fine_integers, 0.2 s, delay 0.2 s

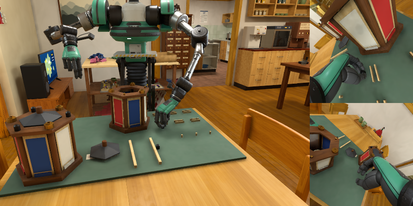R 459 -241 271, 0 1 -100, 94 34 0, 16, tips 15 31 125, 24 62 125, 6 62 125, -10 40 66, -21 39 60. L 499 159 29, 0 1 -100, -44 90 0, 7, tips 17 -39 125, 22 -61 124, 4 -60 122, -10 -40 66, -22 -39 60. Base. Camera 1404 95 468, -94 2 -34, 2 100 0
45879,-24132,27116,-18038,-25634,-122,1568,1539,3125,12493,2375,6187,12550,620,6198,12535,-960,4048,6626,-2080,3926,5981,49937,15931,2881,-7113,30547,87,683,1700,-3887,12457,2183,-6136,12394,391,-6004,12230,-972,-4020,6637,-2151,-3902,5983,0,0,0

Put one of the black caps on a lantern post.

45895,-24156,27140,-18038,-25633,-123,1580,1524,3130,12495,2379,6201,12554,619,6211,12542,-966,4065,6622,-2134,3881,5961,49933,15903,4259,-7110,30549,84,0,1645,-5694,11765,2157,-5312,12172,411,-5280,11884,-977,-4078,6608,-2134,-3903,5993,-12,9,1
